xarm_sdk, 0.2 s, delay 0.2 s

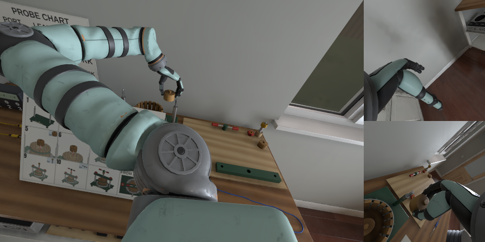R 133 -624 1044, -1 0 -100, -98 -22 1, 37, tips 13 14 104, 18 64 105, 3 64 105. L 396 397 1072, 0 0 -100, -100 0 0, 81, tips 13 10 103, 18 -89 104, 3 -89 105. Base. Head -85 38. Camera 87 -86 1344, -3 -79 -62, -98 -9 17
right.set_servo_cartesian([133.5, -624.0, 1043.6, 179.6, -0.1, -77.5])
right.set_gripper_position(393)
right.move_thumb(12.9, 14.2, 104.5)
right.move_index(18.2, 63.9, 105.2)
right.move_middle(3.4, 64.1, 105.4)
left.set_servo_cartesian([395.9, 396.9, 1072.2, 179.8, -0.1, -90.0])
left.set_gripper_position(850)
left.move_thumb(12.7, 10.3, 103.3)
left.move_index(17.8, -89.0, 104.3)
left.move_middle(3.5, -89.5, 105.3)
base.move(0.0, 0.0, 0.0)
head.move(-85.0, 38.0)

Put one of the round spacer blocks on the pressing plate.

right.set_servo_cartesian([210.2, -653.4, 1007.3, 180.0, 0.0, -80.5])
right.set_gripper_position(235)
right.move_thumb(13.7, 29.5, 101.5)
right.move_index(17.6, 53.6, 103.4)
right.move_middle(3.6, 57.9, 104.1)
left.set_servo_cartesian([395.8, 396.9, 1072.3, 179.7, -0.1, -90.0])
base.move(-0.1, 0.0, 0.0)
head.move(-84.9, 38.0)
